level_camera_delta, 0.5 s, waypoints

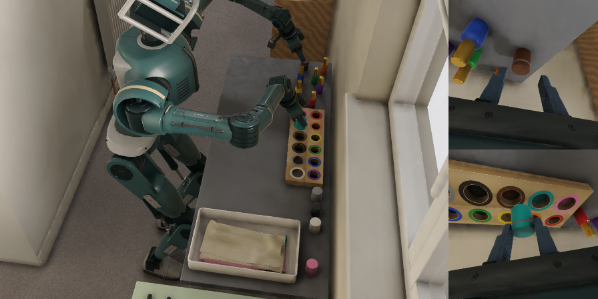R 274 1306 1307, 45 88 13, -28 0 96, 33. L 313 1325 1701, 46 88 9, -16 -1 99, 50. Base. Camera 1399, 0 75 67, 100 0 0

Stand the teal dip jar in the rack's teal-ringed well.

R505523541501494499495 L500500500 B500500500
